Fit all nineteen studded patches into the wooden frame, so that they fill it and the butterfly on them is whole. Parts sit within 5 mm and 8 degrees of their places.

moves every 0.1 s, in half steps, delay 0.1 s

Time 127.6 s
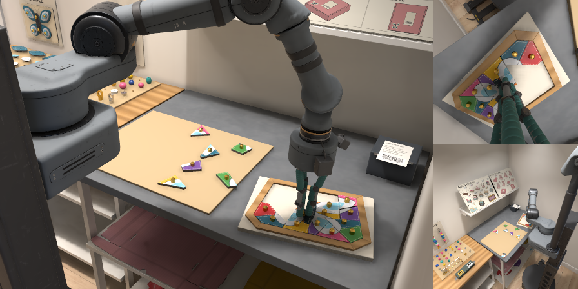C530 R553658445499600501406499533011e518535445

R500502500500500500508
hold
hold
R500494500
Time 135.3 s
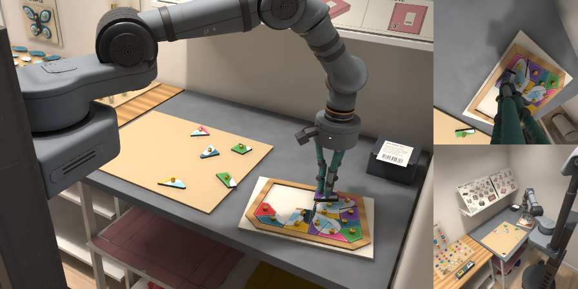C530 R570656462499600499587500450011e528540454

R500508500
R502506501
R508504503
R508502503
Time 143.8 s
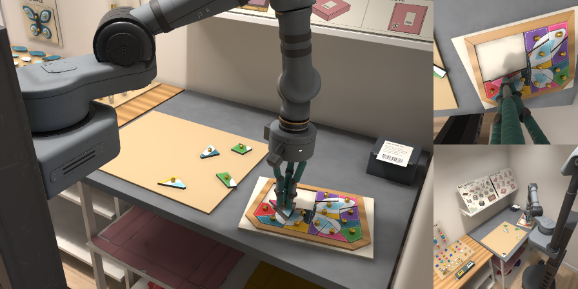C530 R542655449500600499598500517011e524524447

R499504502500512500500
R499506502500510500500
R499508502
R500508500
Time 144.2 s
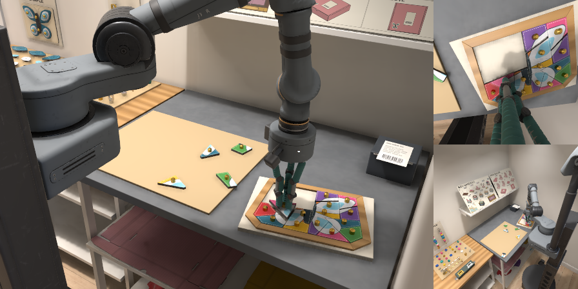C530 R542656449500600499599500512011e524524447

R498508499
R499506496
R499502491
R499502491
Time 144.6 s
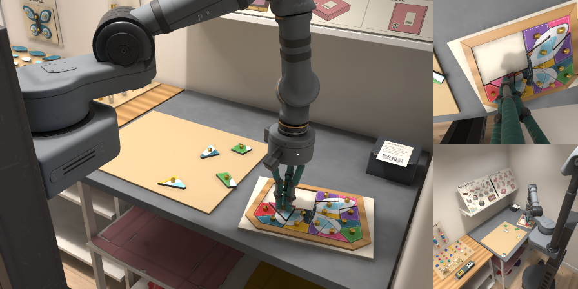C530 R542657449500600499599500511011e525526447

hold
R500502500
hold
hold
R500502500500500500510
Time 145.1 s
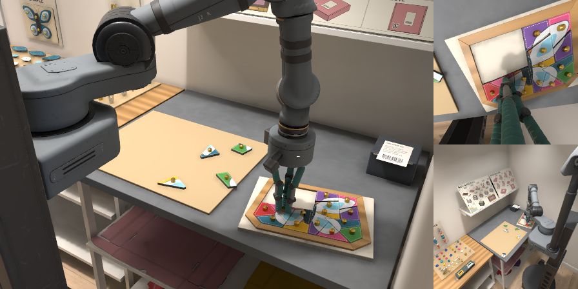C530 R542658448499600499599501511011e525526446

R500502500500500500508
hold
R502500501
R500498500
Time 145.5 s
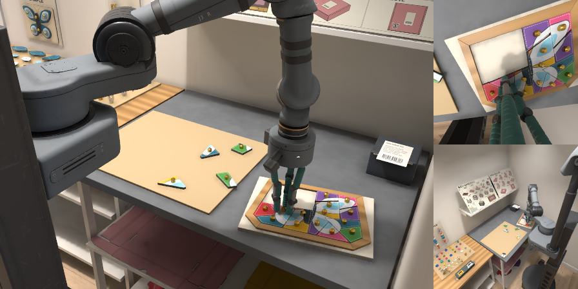C530 R542658448499600499599501511019e525526446

R500486500
R497470503
R489462515500498500500
R478460533500496500505
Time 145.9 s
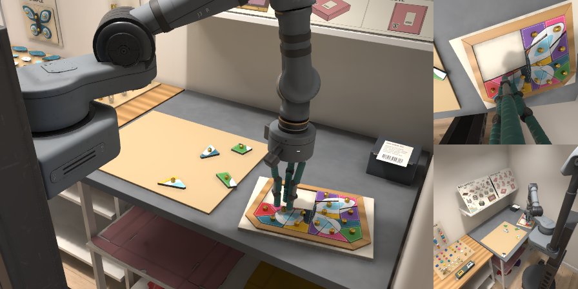C530 R541654449500600500599500512019e524523447

R462470557500492500500
R448484580500490500500
R439494594500488500500
R436498597499488502500
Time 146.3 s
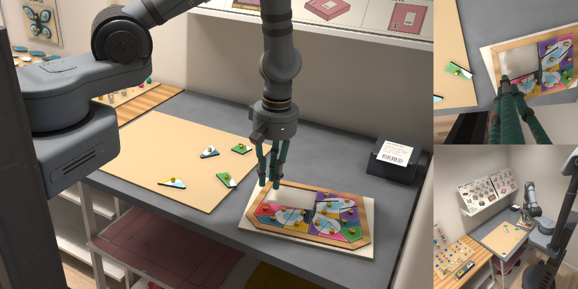C530 R532648463500600500598500518024e516517456

R436500597500488500500
R436500597500486500500
R435500599502486501500
R435500599502488501500
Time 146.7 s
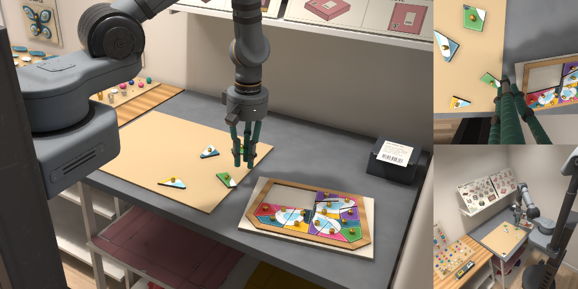C530 R518648484500600499596500528024e505516475

R435500599500488500500
R439500595500488500500
R440502590502488501500
R446506579501488503500
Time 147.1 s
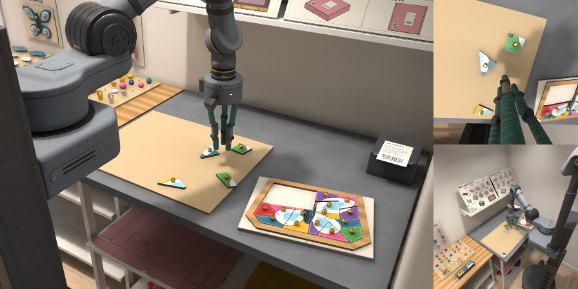C530 R504648506500600499593500537024e491517491

R461516559
R480526535500496500500
R491528514
R497524503502498501500
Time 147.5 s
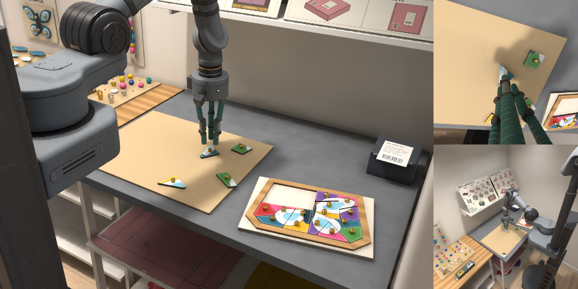C530 R497652517500600498591501541024e483521500

R502514501
hold
hold
hold
